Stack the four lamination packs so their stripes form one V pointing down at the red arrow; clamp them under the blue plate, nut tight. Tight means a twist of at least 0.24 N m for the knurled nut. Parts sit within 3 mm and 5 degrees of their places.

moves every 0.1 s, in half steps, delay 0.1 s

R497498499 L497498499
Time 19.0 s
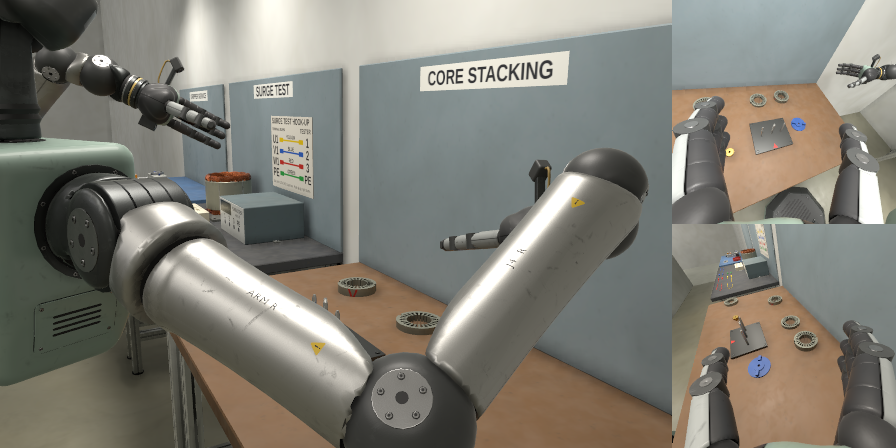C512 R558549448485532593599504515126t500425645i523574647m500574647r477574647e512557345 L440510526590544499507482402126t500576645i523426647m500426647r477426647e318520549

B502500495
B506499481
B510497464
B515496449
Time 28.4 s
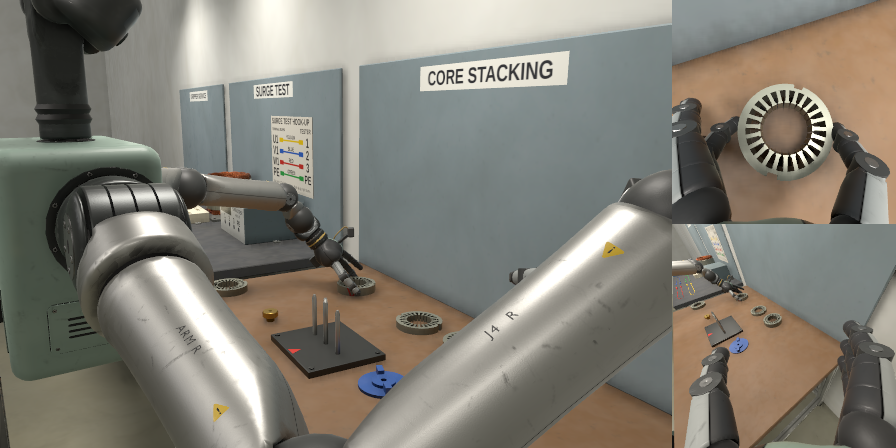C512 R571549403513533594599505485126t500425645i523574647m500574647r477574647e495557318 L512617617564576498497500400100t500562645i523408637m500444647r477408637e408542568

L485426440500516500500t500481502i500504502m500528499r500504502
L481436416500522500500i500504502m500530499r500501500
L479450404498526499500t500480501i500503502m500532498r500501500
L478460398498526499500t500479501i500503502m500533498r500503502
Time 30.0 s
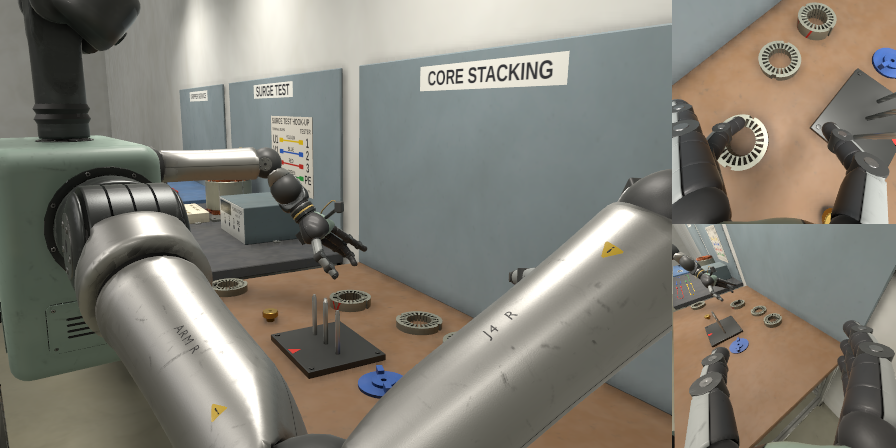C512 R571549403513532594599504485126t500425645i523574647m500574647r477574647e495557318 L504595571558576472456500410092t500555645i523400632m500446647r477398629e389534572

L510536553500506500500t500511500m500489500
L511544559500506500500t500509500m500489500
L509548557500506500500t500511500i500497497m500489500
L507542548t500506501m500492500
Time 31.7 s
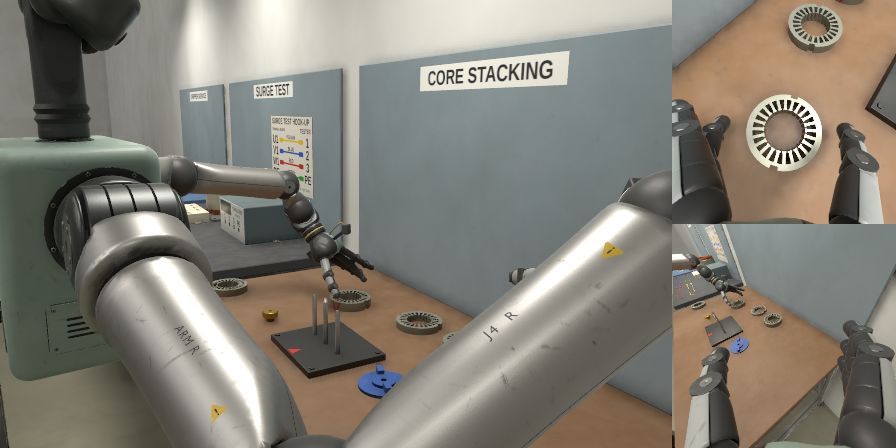C512 R571549403513532594599505485126t500425645i523574647m500574647r477574647e495557318 L507614590556576468450500413120t500570646i523400632m500432647r477398629e406540569

L497532500t500491499m500511499
L497524500t500493499m500509499
L497512500t500503500m500503500
Lt500495502i500498498m500513501r500501501
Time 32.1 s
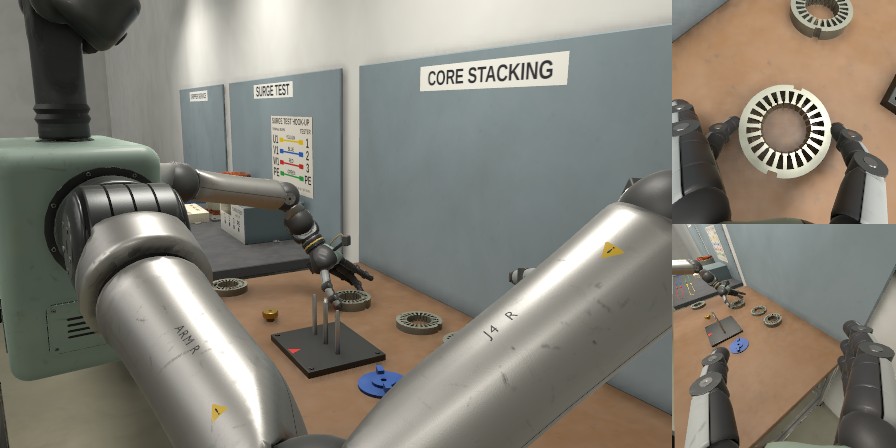C512 R571549403513532594599504485126t500425645i523574647m500574647r477574647e495557318 L507620590556576468451500413103t500563645i523400632m500443646r477398629e407542569

Lt500480503i500501500m500534499r500504504
Lt500464501i500504503m500553490r500506505
Lt500463500i500505504m500554489r500506505
Lt500462498i500504503m500555487r500506505
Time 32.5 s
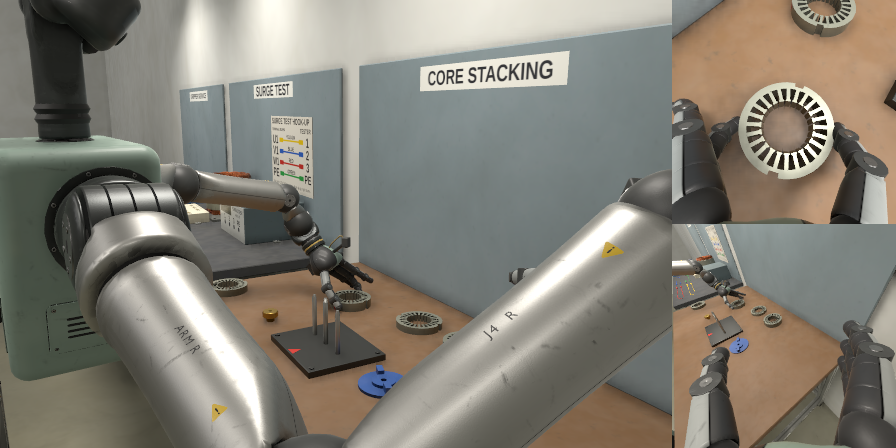C512 R571549403513532594599505485126t500425645i523574647m500574647r477574647e495557318 L507621591556576468451500413099t500562646i523406636m500446647r477402633e407542569

Lt500465499i500503502m500552489r500506505
L497488497t500467500i500502501m500549491r500506505
L497472495t500470500i500501500m500546493r500507505
L497450487498502499500t500473501m500541495e491472505
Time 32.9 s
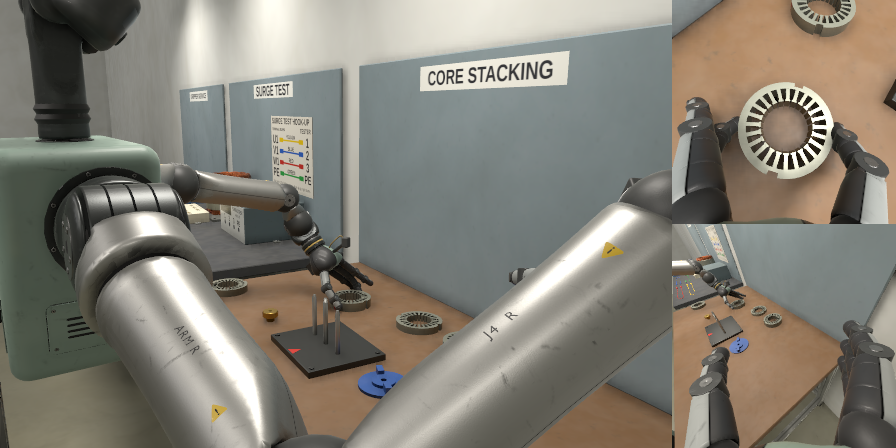C512 R571549403513532594599505485126t500425645i523574647m500574647r477574647e495557318 L507620590556577468451500413099t500562645i523413641m500446647r477406637e406542569

L495430481501504498500t500476501i500497498m500537496
L488420459501506498500t500478501m500534497r500503502
L483422433500510500500t500479501m500533497
L478432417500514500500t500480501m500532497
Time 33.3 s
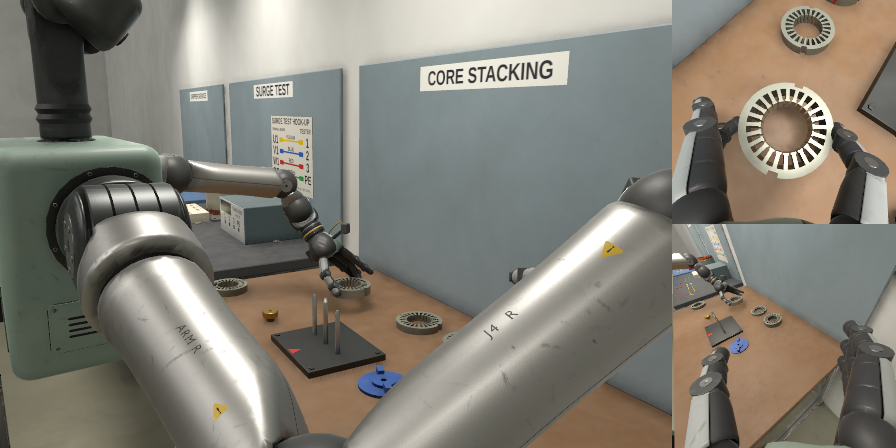C512 R571549403513532594599505485126t500425645i523574647m500574647r477574647e495557318 L506607584555577467448500414099t500562645i523415642m500445647r477411640e398535571

L481442411498514499500t500478502m500535497
L480448408498514499500t500474501m500540495
L480450405500516500500
L479450404500516500500e485482503
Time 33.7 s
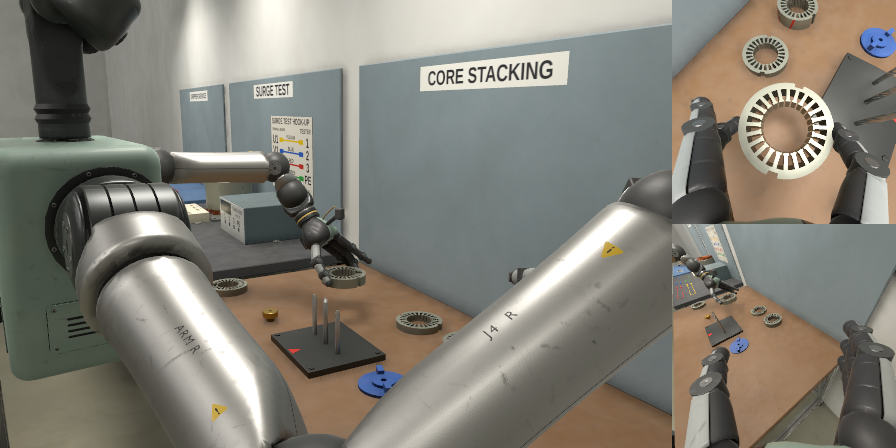C512 R571549403513532594599505485126t500425645i523574647m500574647r477574647e495557318 L502595564552576462440501420099t500562645i523414642m500446647r477413641e391533572

L477456405499514502500t500475501m500539495e490486502
L477462403497516500500e494490501
L478472401498516499500e498498499
L481484411500514500500m500538496e504496501
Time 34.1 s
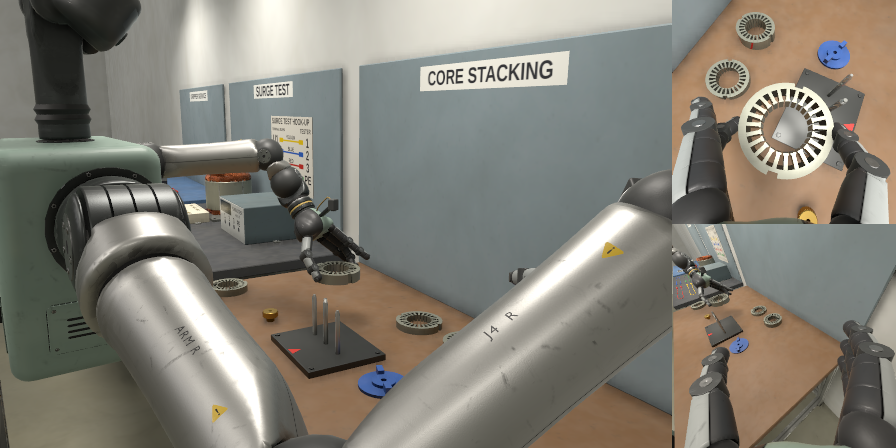C512 R571549403513532594599505485126t500425645i523574647m500574647r477574647e495557318 L498587543547577456431500428099t500562645i523414642m500446647r477413641e388531572

L483494421500514500500
L484498437498510499500
L487502453497508500500
L492502470
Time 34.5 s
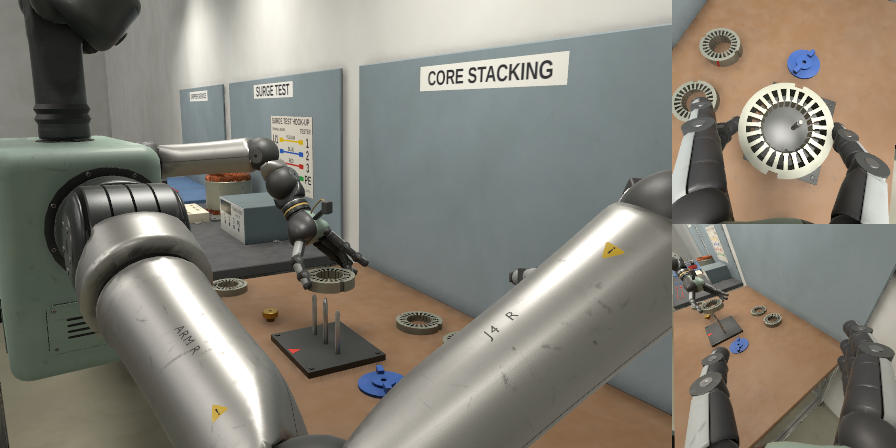C512 R571549403513532594599505485126t500425645i523574647m500574647r477574647e495557318 L495587527543577452426500433099t500562645i523414642m500445647r477413641e389531572

L494502479500504500500
L495498491
hold
hold
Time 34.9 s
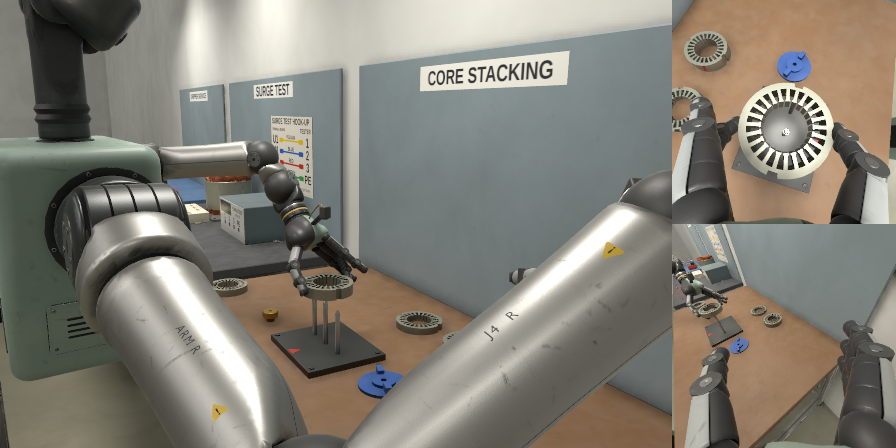C512 R571549403513532594599505485126t500425645i523574647m500574647r477574647e495557318 L495588523542577451424500435099t500562645i523414642m500445647r477413641e390532572

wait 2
L494494501
hold
L494494501t500476501m500537496
hold
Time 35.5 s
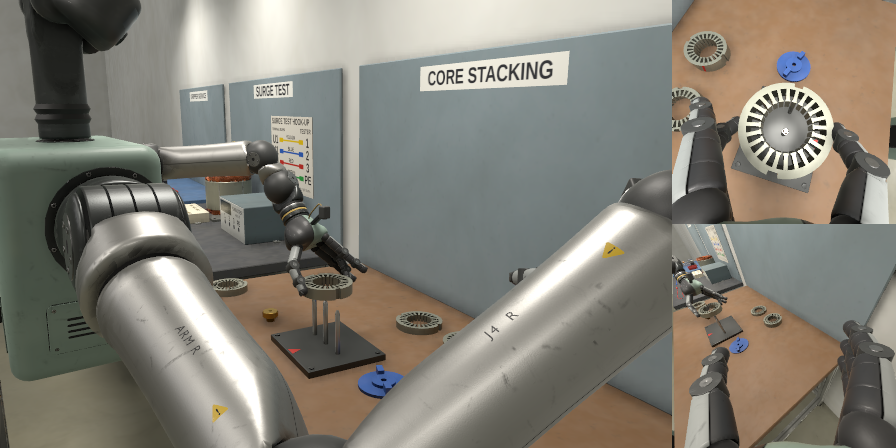C512 R571549403513532594599505485126t500425645i523574647m500574647r477574647e495557318 L495588523542577451424500435099t500562645i523414642m500445647r477413641e390532572

hold
Li500493495m500536496r500496497
Lr500491493
Li500493495r500489492
Li500493495r500487490
Li500493495r500491492
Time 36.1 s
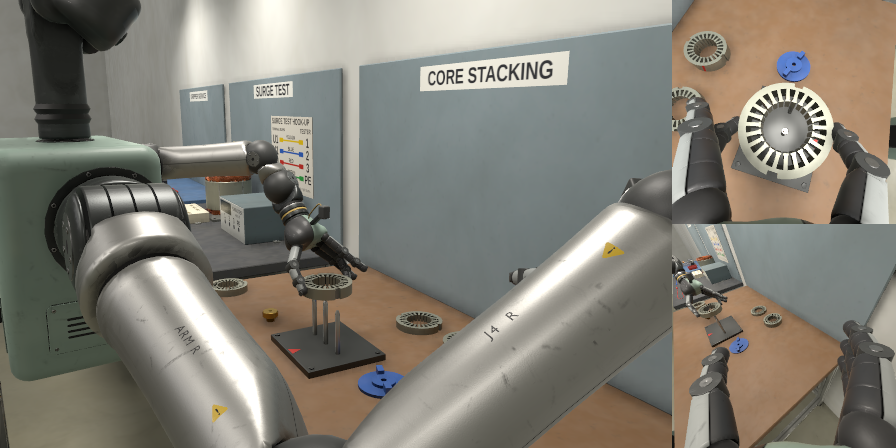C512 R571549403513532594599505485126t500425645i523574647m500574647r477574647e495557318 L495588523542577451424500435099t500562645i523410639m500445647r477403634e390532572

Li500493495
Li500493495r500497497
Li500494494r500495495
hold
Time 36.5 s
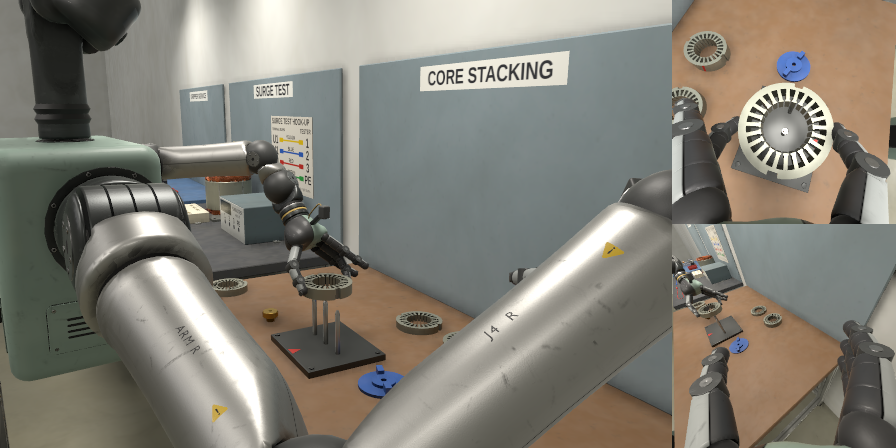C512 R571549403513532594599505485126t500425645i523574647m500574647r477574647e495557318 L495588523542577451424500435099t500562645i523403634m500445647r477400631e390532572

hold
L494500501498500499500
L493506502497500497500
L493510502497498497500
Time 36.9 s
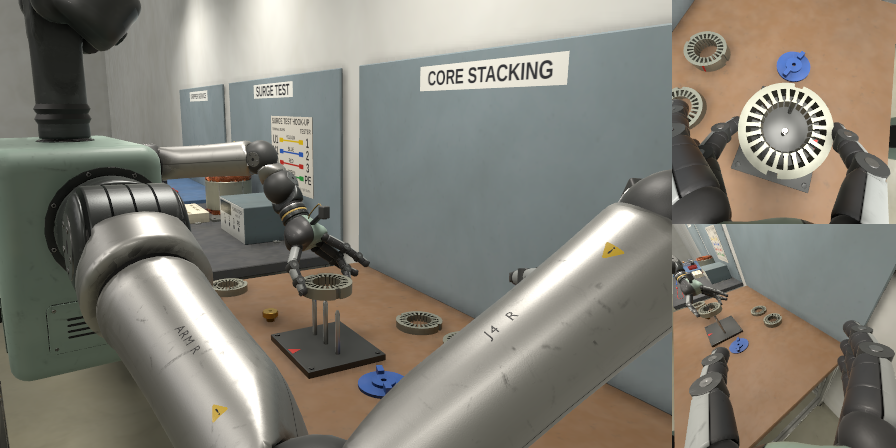C512 R571549403513532594599505485126t500425645i523574647m500574647r477574647e495557318 L494588523542576451424500435099t500562645i523399630m500445647r477398630e389532572

L493512502
L494512501
L497510500
L497510500
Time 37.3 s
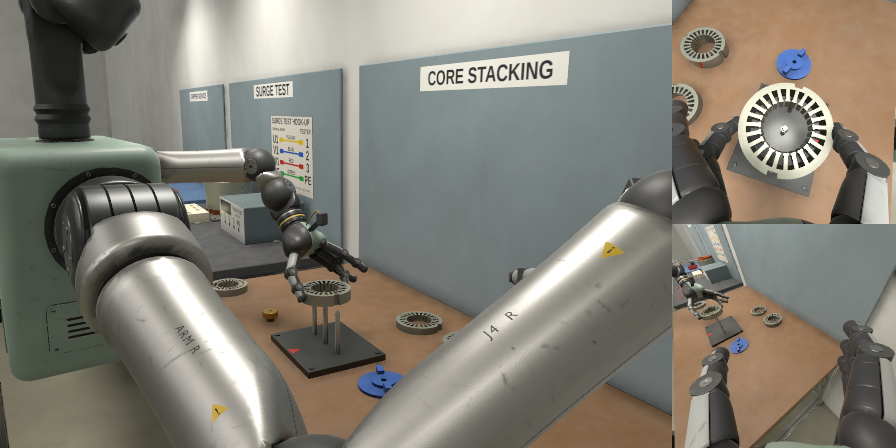C512 R571549403513532594599505485126t500425645i523574647m500574647r477574647e495557318 L494592523543575450424500434099t500562645i523399630m500445647r477398630e388534572

L496512502
L496514502
L497516500
L497526500
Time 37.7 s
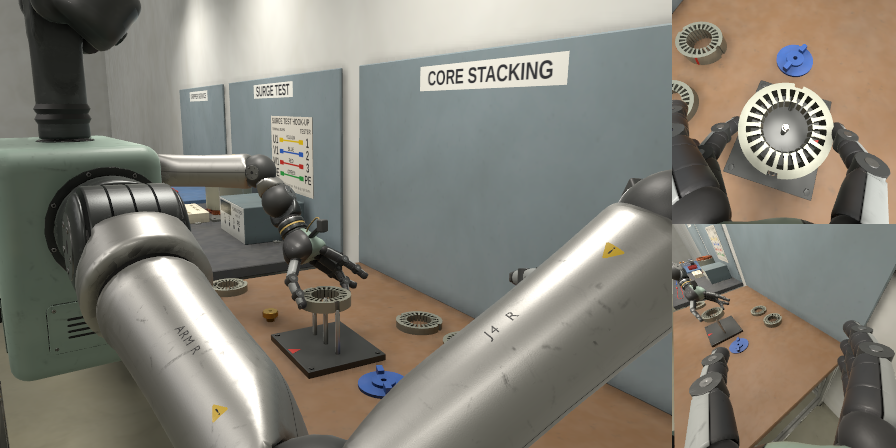C512 R571549403513532594599505485126t500425645i523574647m500574647r477574647e495557318 L494596524543575450425500434099t500562645i523399630m500445647r477398630e388536572

L497536500
L497542500498500499500
L497544500e506514499
L497542500e508512499
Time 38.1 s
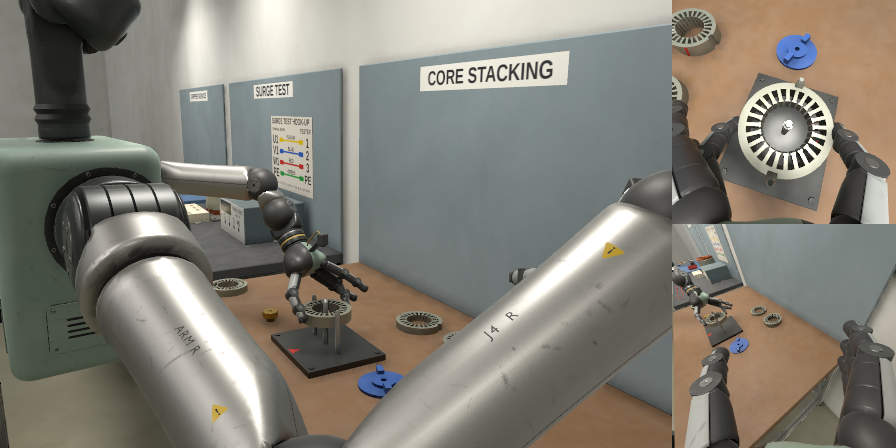C512 R571549403513532594599505485126t500425645i523574647m500574647r477574647e495557318 L494605523543575450424500435099t500562645i523399630m500445647r477398630e389539572

L498538499e507514498
L498532499
L498528499
L498522499
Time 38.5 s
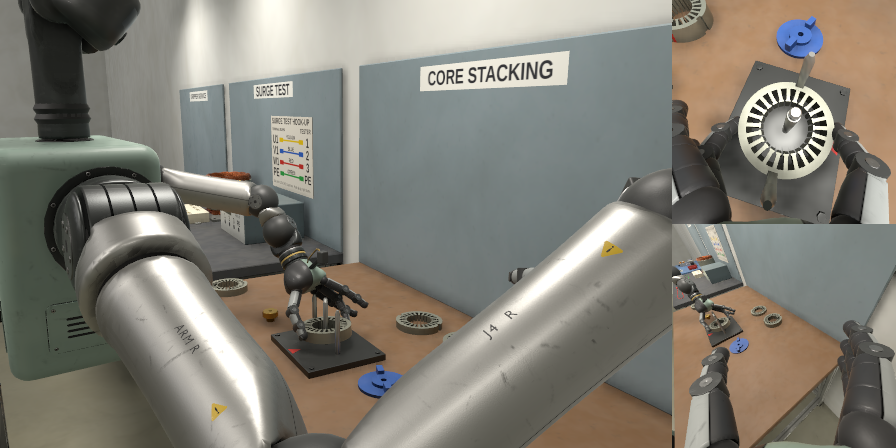C512 R570549403513532594599504485126t500425645i523574647m500574647r477574647e495557318 L494614523543575450424500435099t500562645i523399630m500446647r477398630e390543572

L498508499
hold
L498498499
hold
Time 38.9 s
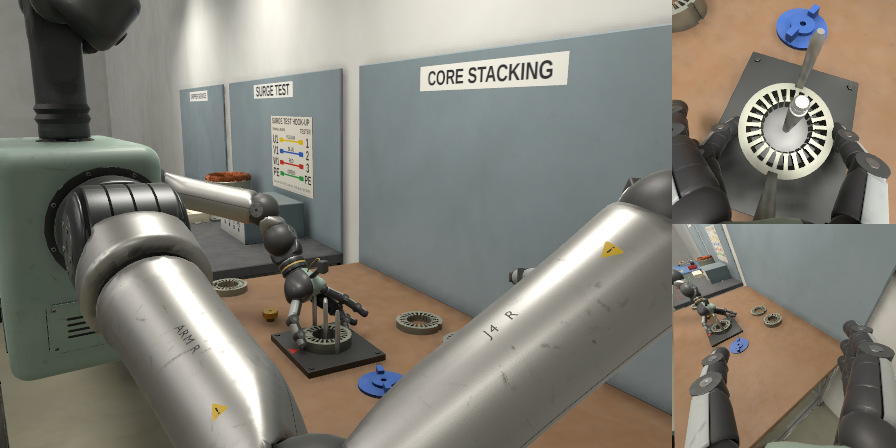C512 R571549403513532594599504485126t500425645i523574647m500574647r477574647e495557318 L494617523544575450424500434099t500562645i523399630m500446647r477398630e390543572

hold
L498498499
L498500499
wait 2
Lt500488501i500499499m500518500r500498498
L498498499t500501500i500501500m500500501r500499500
Li500501500m500499500
Li500500501
Lt500500501i500499499m500499500
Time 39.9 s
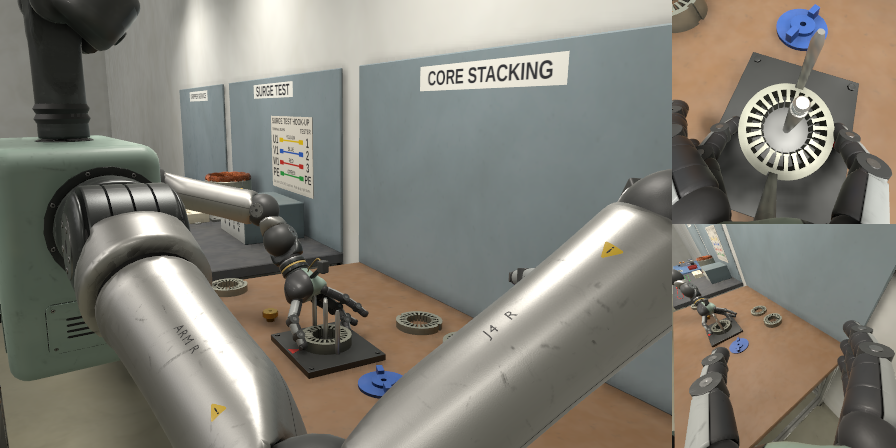C512 R571549403513532594599505485126t500425645i523574647m500574647r477574647e495557318 L494617523544575450424500434104t500565644i523401631m500444647r477399630e390543571

L497498500
Lt500504500m500495500
L497492500t500507500i500498499m500491500r500501501
L497478500t500509500i500500501m500489500r500499500
L500456503503498500500t500506501i500500501m500489500
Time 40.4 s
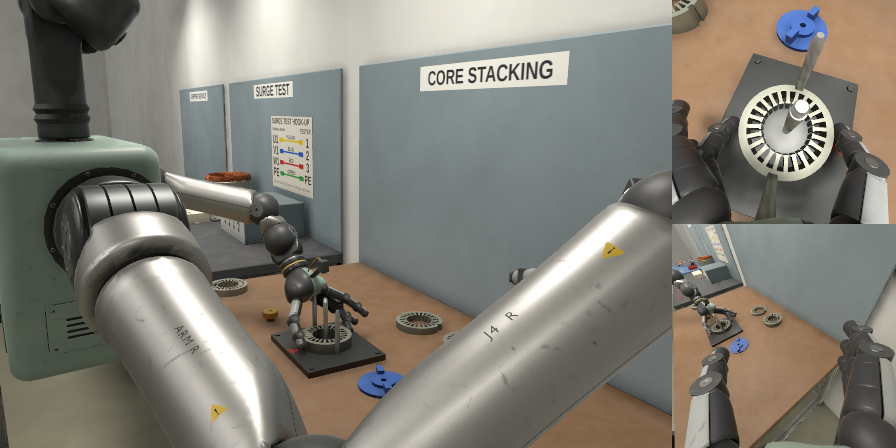C512 R571549403513532594599505485126t500425645i523574647m500574647r477574647e495557318 L494615523544575450424500434116t500570645i523399629m500436647r477398630e390543572

L505432504503496500500t500504500i500499500m500492500
L518414507507490498500
L535402511511480496500e519458503
L557410516516470493500e534456500
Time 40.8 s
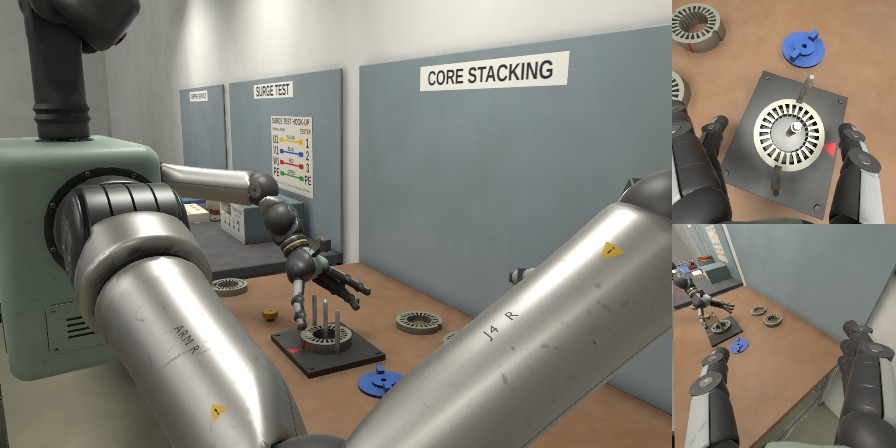C512 R571549403513532594599505485126t500425645i523574647m500574647r477574647e495557318 L498600525547576456429504430126t500575645i523397629m500426647r477399630e391536572

L577430523520460488500r500498498
L583470525519460487500
L574510523514464486500
L558532517510472488500
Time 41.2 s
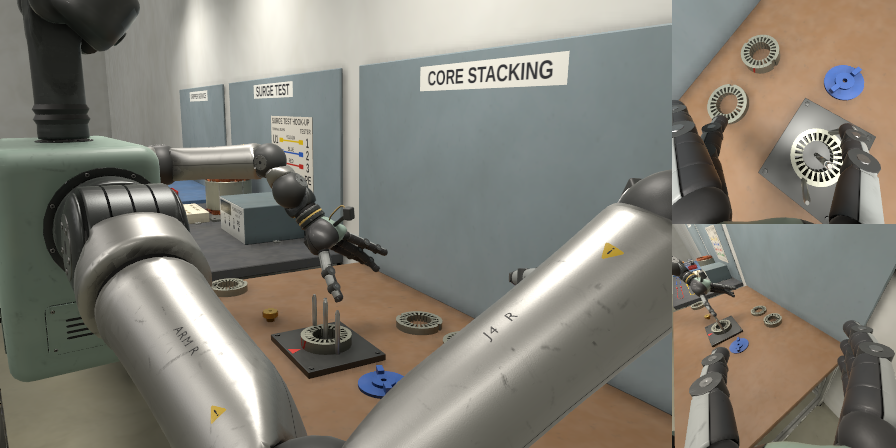C512 R571549403513532594599505485126t500425645i523574647m500574647r477574647e495557318 L515589530562576481451519415126t500576645i523397629m500426647r477399631e401533571

L540538515507478488500
L524530509505486491500
L512522505502492494500
L506512502
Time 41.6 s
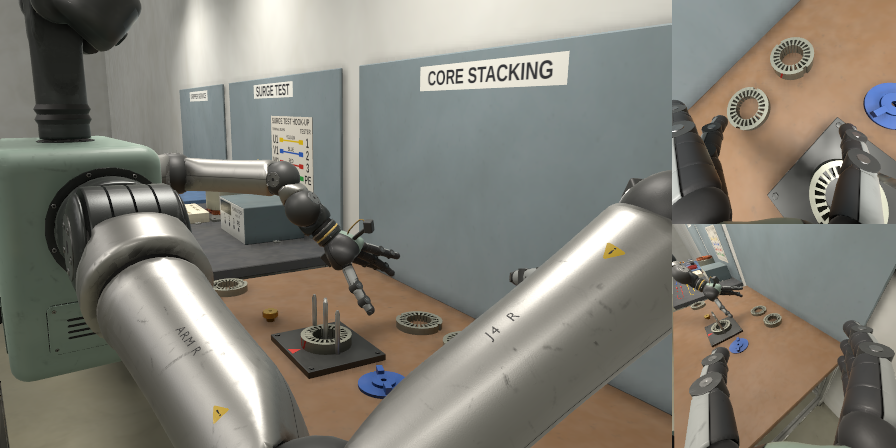C512 R571549403513532594599505485126t500425645i523574647m500574647r477574647e495557318 L523596533569573494465526410126t500576645i523397629m500426647r477399631e406538569

L500506503501498498500
hold
hold
hold
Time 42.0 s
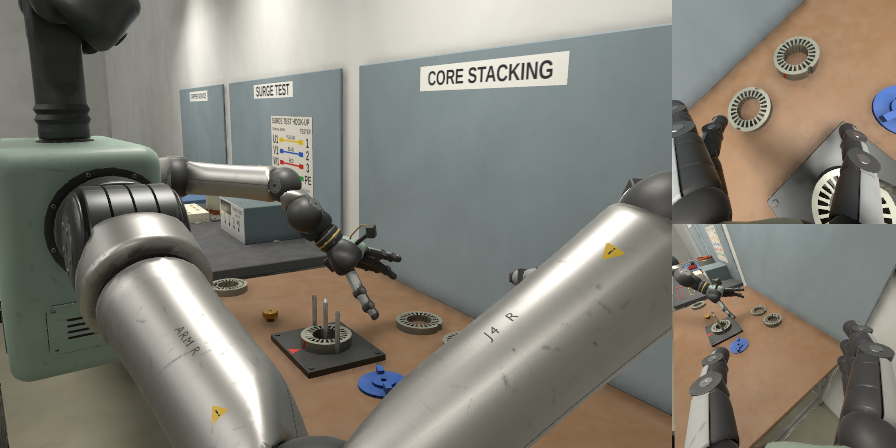C512 R571549403513532594599505485126t500425645i523574647m500574647r477574647e495557318 L524597533569572495466527410126t500576645i523397629m500426647r477399631e406538569

L498496514502498501500
L500492531503494503500
L502488551509490505500
L503488565512484507500
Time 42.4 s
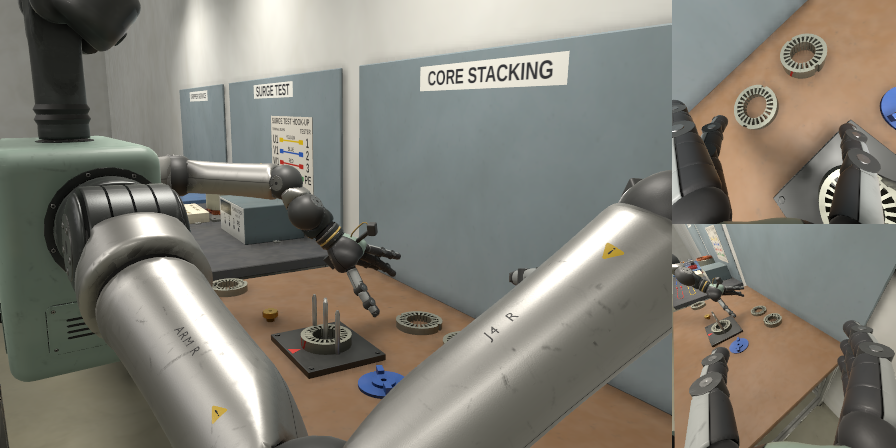C512 R571549403513532594599505485126t500425645i523574647m500574647r477574647e495557318 L524596539568573500469529409126t500576645i523397629m500426647r477399631e406537569

L505486582516480506500
L505488590517480504500
L506486599516480503500
L504488598510480503500
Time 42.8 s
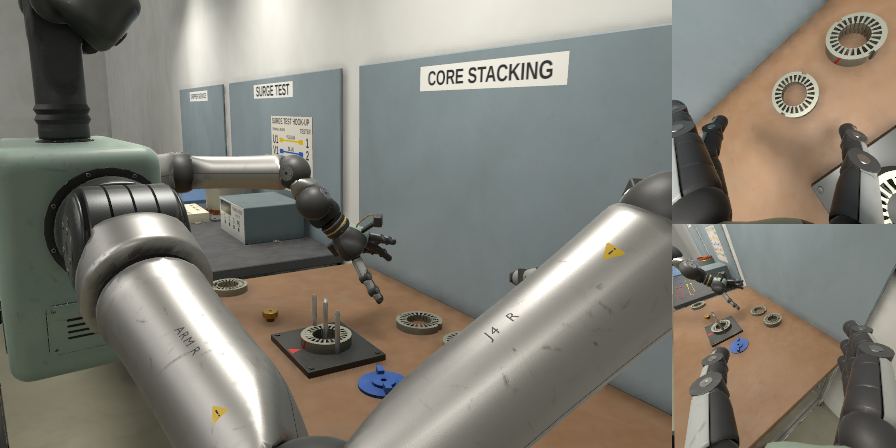C512 R571549403513532594599505485126t500425645i523574647m500574647r477574647e495557318 L526594559564575518481538409126t500576645i523397629m500426647r477399631e408536569

L505492600503482503500
L503498599496486505500
L503502602488488508500e521488494
L506504602481490510500
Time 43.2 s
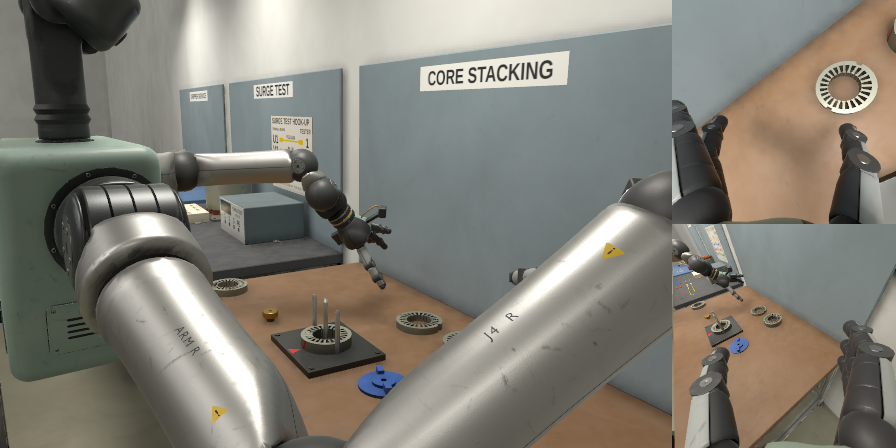C512 R571549403513532594599505485126t500425645i523574647m500574647r477574647e495557318 L527594581558578523490535407126t500576645i523397629m500426647r477399631e411534568

L507506589481492510500e549498481
L504508576484492510500e558502478
L501510555487494510500e555496475
L501506540492496506500e548492477
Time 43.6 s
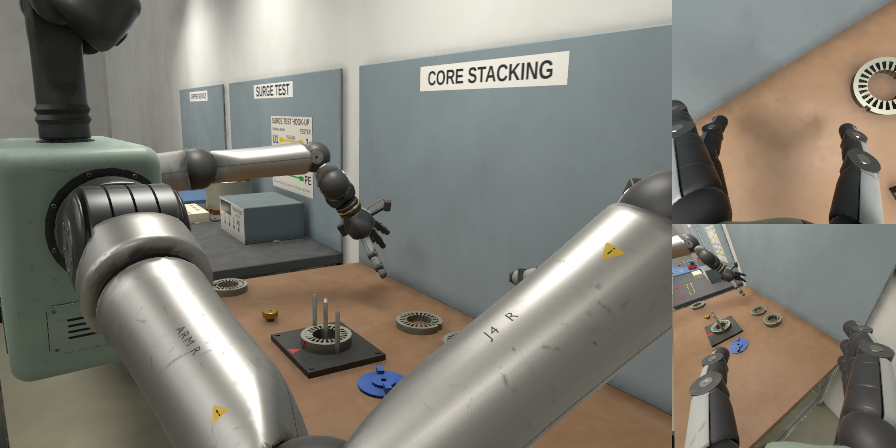C512 R571549403513532594599504484126t500425645i523574647m500574647r477574647e495557318 L529596597550585515493521403126t500576645i523397629m500426647r477399631e421533564

L500504528496496505500
L497502519
hold
L497500503
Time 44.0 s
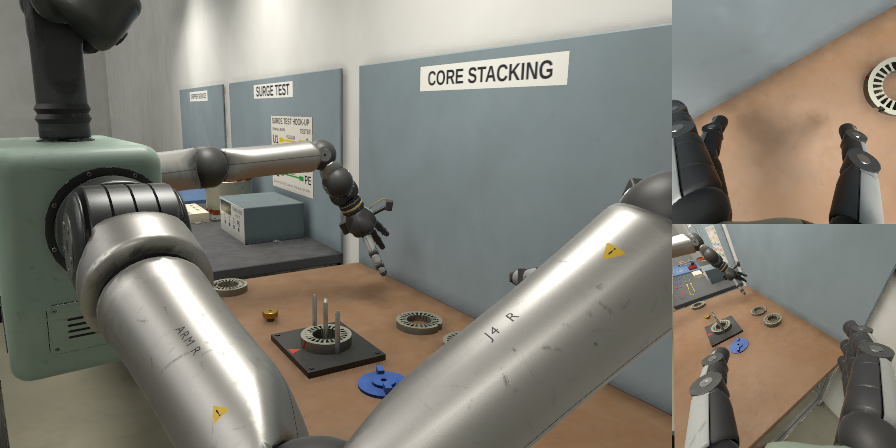C512 R571549403513532594599505485126t500425645i523574647m500574647r477574647e495557318 L529597601548586514494519402126t500576645i523397629m500426647r477399631e425532562

hold
hold
L502500486500502500500
L507502470502504501500
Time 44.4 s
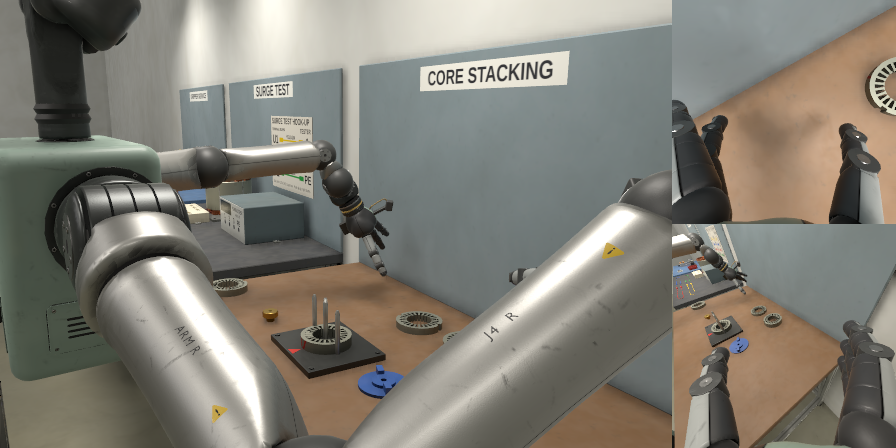C512 R571549403513532594599505485126t500425645i523574647m500574647r477574647e495557318 L529597601548586514493520402126t500576645i523397629m500426647r477399631e426532562

L513506453504506501500
L519508440506508499500
L523512426507510498500
L528514414507512498500
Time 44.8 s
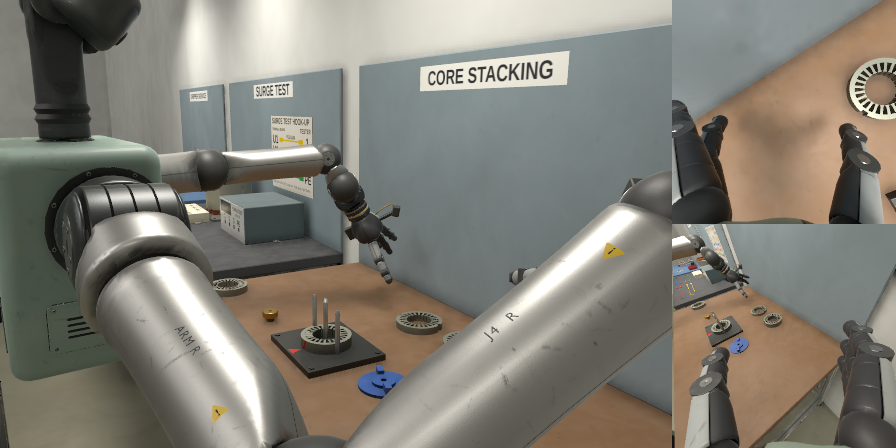C512 R571549403513532594599505485126t500425645i523574647m500574647r477574647e495557318 L534599588549586515488524404126t500576645i523397629m500426647r477399631e426535562

L529520412502514501500
L529524412495518506500e542502475
L528528419485518511500
L527528427480518515500
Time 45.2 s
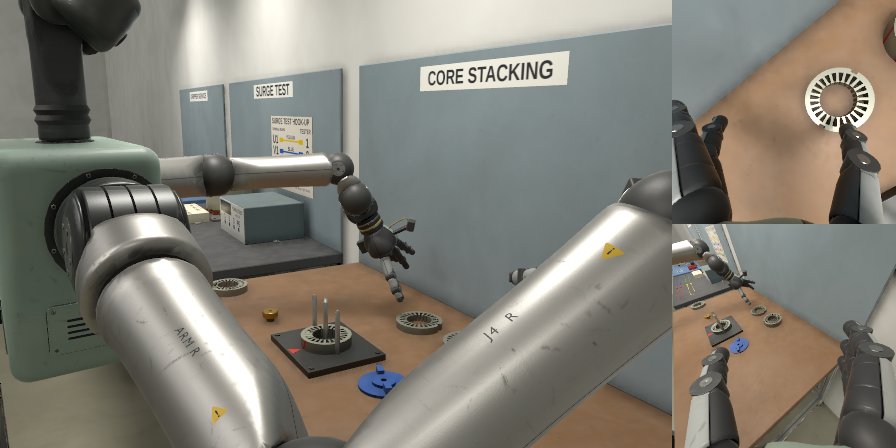C512 R571549403513532594599505485126t500425645i523574647m500574647r477574647e496557318 L541605569547588506475519405126t500576645i523397629m500426647r477399631e433536557

L523526438480516515500
L515522450483512514500
L510516464487510510500
L507510472491508508500
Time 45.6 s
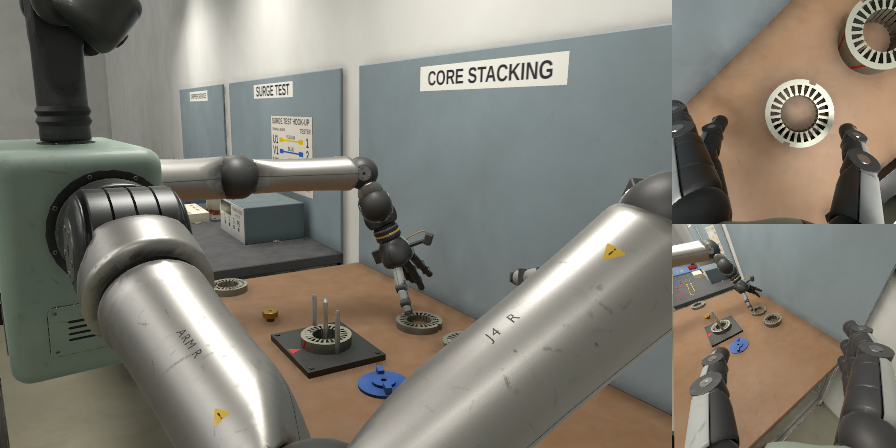C512 R571549403513532594599505485126t500425645i523574647m500574647r477574647e496557318 L545610557538592490465504407126t500576645i523397629m500426647r477399631e447536546

L504506483493504505500
L502502486496502502500
hold
L494500498
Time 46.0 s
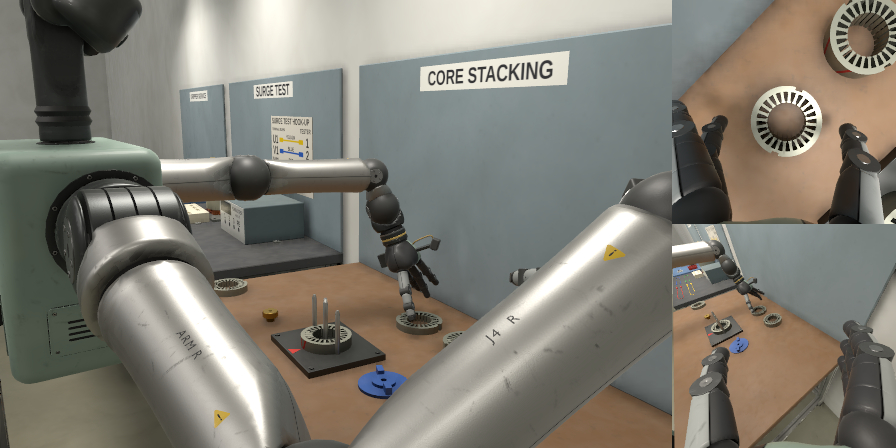C512 R571549403513532594599505485126t500425645i523574647m500574647r477574647e495557318 L547611554535593486462500407126t500576645i523397629m500426647r477399631e452535540

L494500501500500500500
L496498499
hold
hold
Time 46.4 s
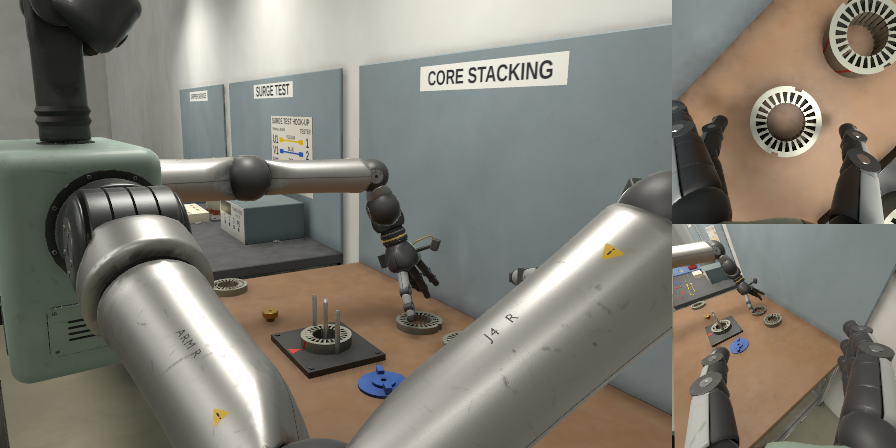C512 R571549403513532594599505485126t500425645i523574647m500574647r477574647e495557318 L547611554535593486462500407126t500576645i523397629m500426647r477399631e452535540

hold
L493500499
L493500499
L493500499
hold
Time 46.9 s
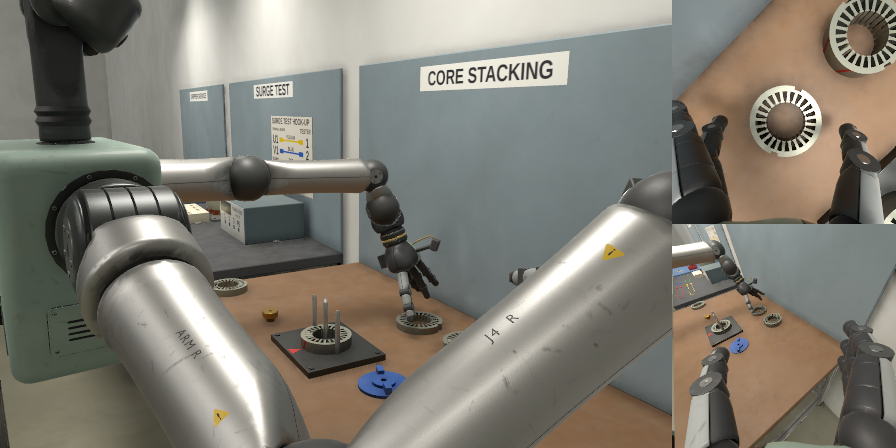C512 R571549403513532594599505485126t500425645i523574647m500574647r477574647e495557318 L546612554535593486462500407126t500576645i523397629m500426647r477399631e451536540

hold
hold
L495510496500502500500t500496500m500503500r500498498
L495524496t500492500m500507500
L495536496t500490500m500509500
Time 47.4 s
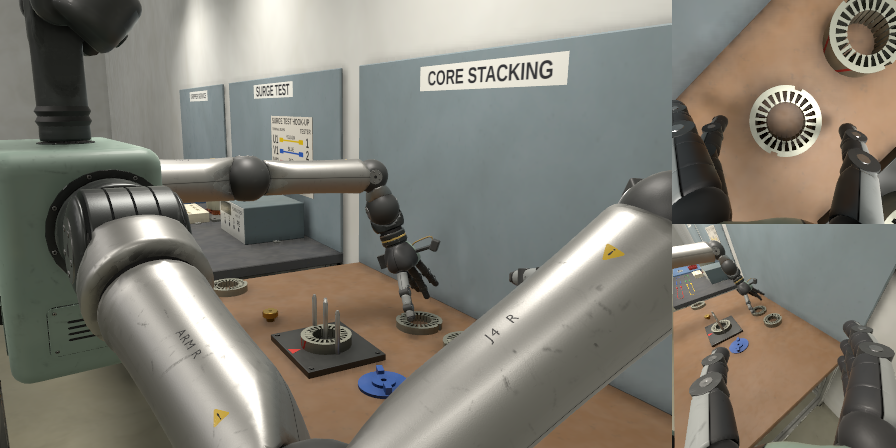C512 R571549403513532594599505485126t500425645i523574647m500574647r477574647e495557318 L546613554535593485462500408126t500573645i523397629m500428647r477399631e452537540

L494536498t500489500m500510500
L494528498t500491500m500510500
L496518499t500492500m500509500
L496510499t500499500m500504499
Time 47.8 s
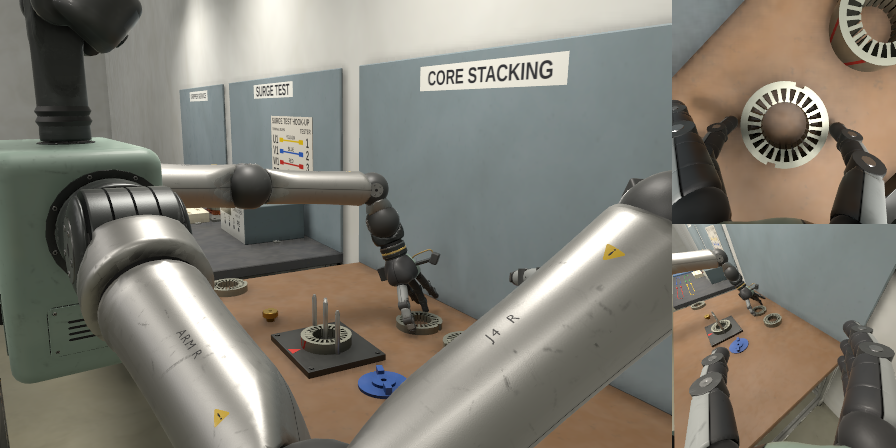C512 R571549403513532594599505485126t500425645i523574647m500574647r477574647e496557318 L546620553535593485462500408104t500562645i523397629m500441647r477400631e452541539

Lt500499501m500508501r500498498
Lt500484503i500503502m500530500r500501500
Lt500468502i500506505m500550494r500504503
Lt500463500i500506505m500555490r500506504
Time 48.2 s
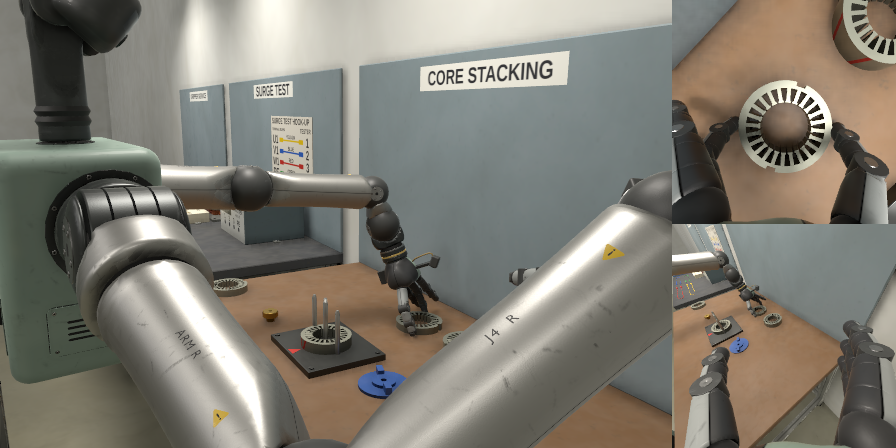C512 R571549403513532594599505485126t500425645i523574647m500574647r477574647e496557318 L546621554535593486462500408100t500562646i523400631m500445647r477402633e453541538

Lt500461498i500506505m500557487r500505504
L494496498t500460497i500506505r500503502
L493482496500502500500t500461497i500507505m500556487
L493462496502506501500t500464498i500507505m500555489r500501500
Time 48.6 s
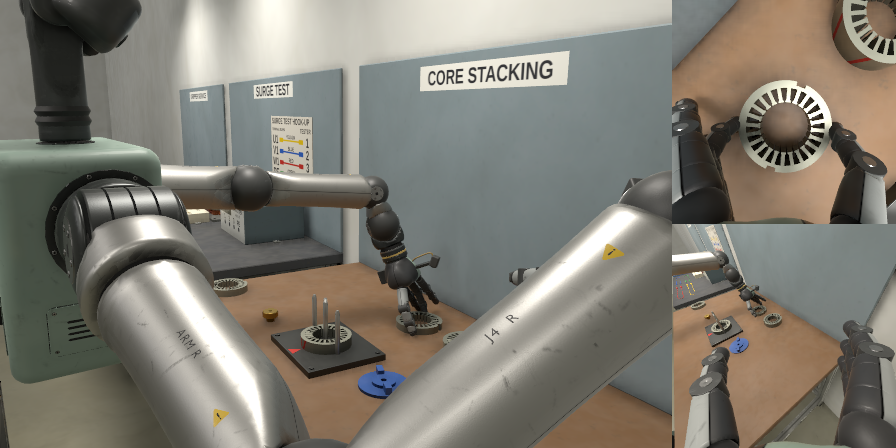C512 R571549403513532594599505485126t500425645i523574647m500574647r477574647e495557318 L546621554534593485461500408098t500561646i523406637m500445647r477410639e452540539

L488438495503514505500t500466498i500504503m500551490r500503502
L481424489504526508500t500469499i500503502m500547492r500505503e537442450
L476438485507536511500t500471500i500501500m500544494r500505503e539448441
L472456484509542511500t500474501m500540495r500503501e532466446
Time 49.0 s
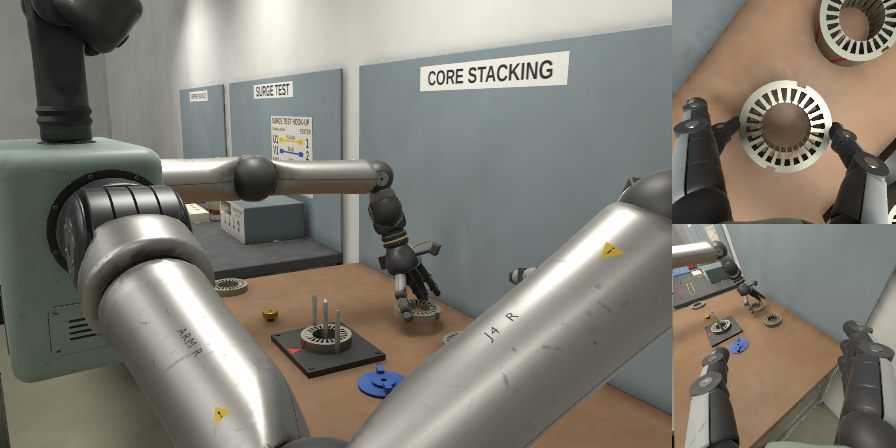C512 R571549403513532594599505485126t500425645i523574647m500574647r477574647e495557318 L544609552528595483448500414099t500561645i523412641m500445647r477414641e458530531

L467470483509548511500t500477501i500501501m500536497r500502501e517474467
L462470484509558511500t500478501i500505503m500535497r500503501e506464487
L457474483508562509500i500504502m500534497r500504502e498460496
L457472480506562505500t500475501i500499499m500538496
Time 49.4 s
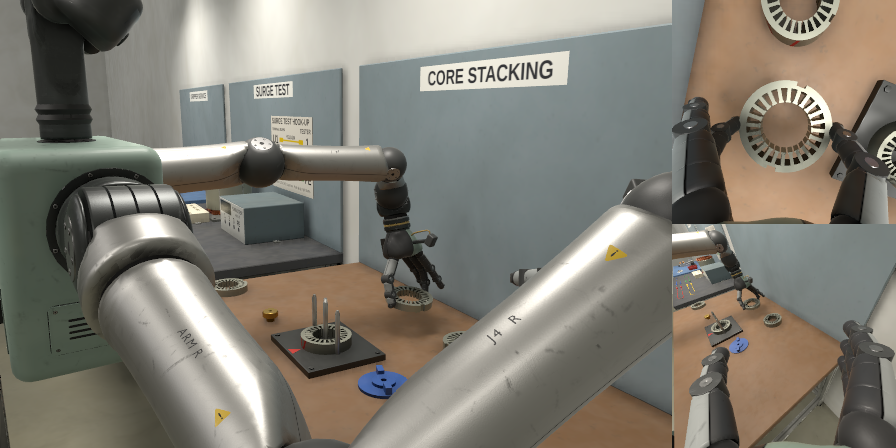C512 R571549403513532594599505485126t500425645i523574647m500574647r477574647e495557318 L539603549514597482419501441099t500561645i523415643m500445647r477418643e459523528

L458472478505564504500t500468500m500547492r500503501
L461472478502564501500t500463499m500554489
L462472476500564500500t500461498m500556487r500502501
L461472478500564500500t500460498
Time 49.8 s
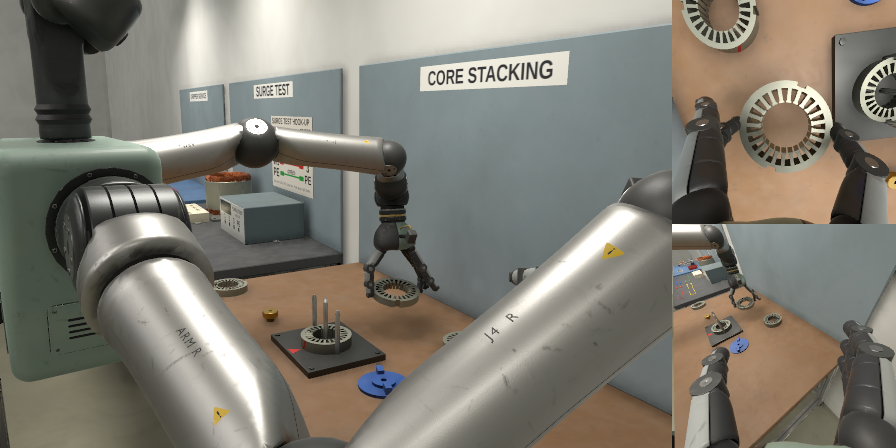C512 R571549403513532594599505485126t500425645i523574647m500574647r477574647e495557318 L531598544503598481401500486099t500561645i523416643m500445647r477421645e456513530

L461472481500564500500m500557487
L461472481500564500500
L463472479500564500500
L463472479499562502500
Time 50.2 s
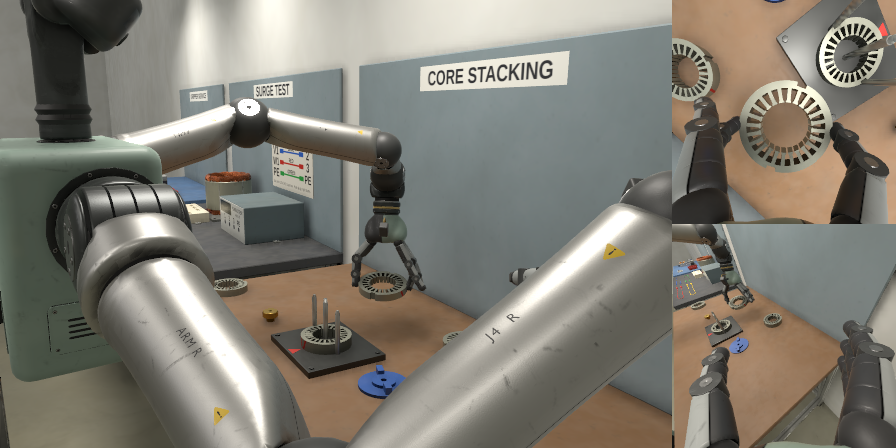C512 R571549403513532594599505485126t500425645i523574647m500574647r477574647e495557318 L524592540494598482406501535099t500561645i523416643m500445647r477422645e453503530

L464472478499564502500e500474482
L464472478500564500500e498474483
L464474478500562500500e494470485
L463474479502564501500e492468485
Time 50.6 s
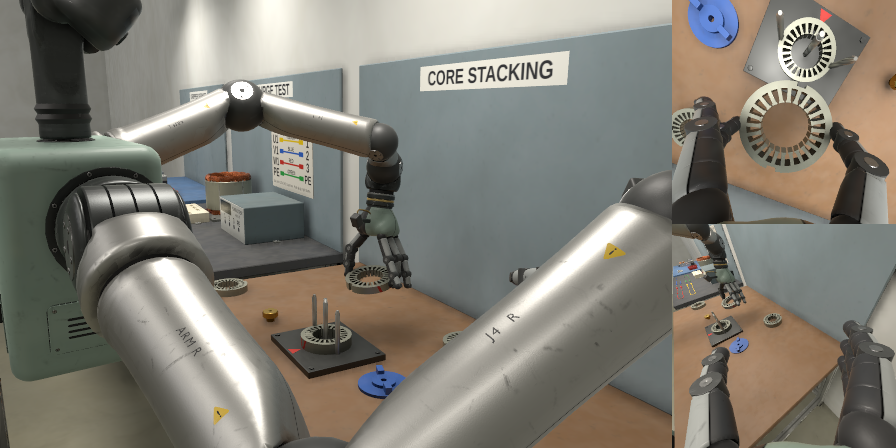C512 R571549403513532594599505485126t500425645i523574647m500574647r477574647e495557318 L517587535486598487433501574099t500561645i523416643m500445647r477422645e451496528

L463476479500566500500
L463480479500564500500e489472491
L463486479500564500500
L464492478500564503500
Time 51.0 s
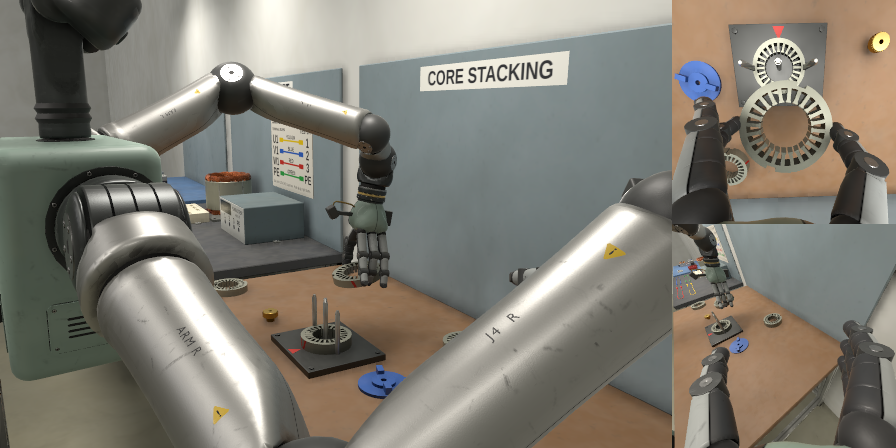C512 R571549403513532594599505485126t500425645i523574647m500574647r477574647e495557318 L510584531482598495476500597099t500561645i523416643m500445647r477422645e447488527

L464496478500564503500e492480491
L464498478501564506500e495486491
L464498480501564508500e501482477
L464502478504564511500
